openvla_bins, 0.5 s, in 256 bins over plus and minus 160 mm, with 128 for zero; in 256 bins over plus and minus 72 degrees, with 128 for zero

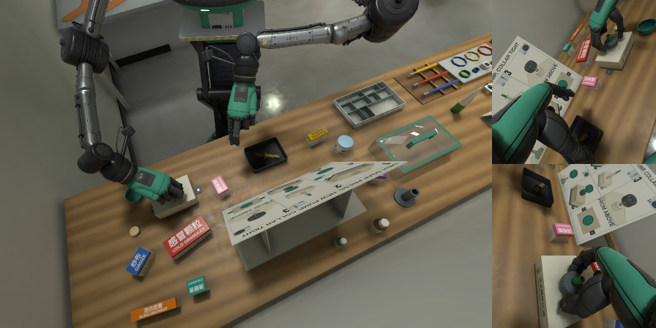R -238 82 686, 3 46 89, 97 19 -13, 50, tips 15 14 125, 24 79 125, 7 79 125, -10 40 66, -21 40 59. L -22 -116 679, 5 44 89, 19 -88 43, 96, tips 15 13 123, 24 -106 124, 7 -106 125, -10 -40 66, -22 -39 59. Base. Camera 1517, -4 -46 -89

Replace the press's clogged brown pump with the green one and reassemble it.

129 127 127 126 105 81 132 128 128 128 128 128 128 128 128 128 128 128 128 128 128 128 128 128 128 128 128 128 255 128 128 128 128 128 128 128 128 128 128 128 128 128 128 128 128 128 128
